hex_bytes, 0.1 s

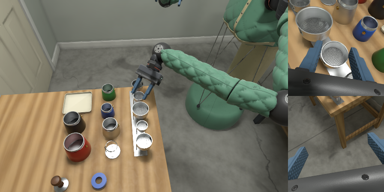R 136 479 994, -24 61 -75, -96 -3 28, 110. L -3 669 530, -47 57 -68, -82 0 57, 49. Camera 757, 2 79 61, 100 -3 0

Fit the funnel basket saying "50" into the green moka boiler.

80080080080080080000080080080080080080095F
